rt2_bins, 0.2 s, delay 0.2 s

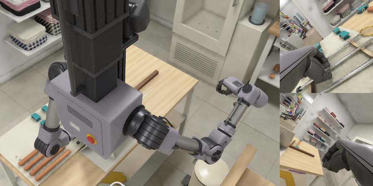R 601 -250 1142, 17 47 -87, 29 82 50, 0, tips 13 42 124, 21 52 125, 5 51 125, -12 41 60, -27 38 55. L 199 365 830, 0 0 -100, 0 -100 0, 18, tips 15 -30 124, 22 -63 125, 5 -64 125, -11 -40 66, -27 -37 60. Base. Camera -519 -547 2231, 56 39 -73, 62 -79 5

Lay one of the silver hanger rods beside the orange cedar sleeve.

0 128 128 128 128 128 128 255 128 128 128 128 128 128 128 128 128 128 128 128 128 128 128 128 128 128 128 128 128 224 128 124 128 128 131 128 128 132 129 128 128 128 128 128 128 128 128 128
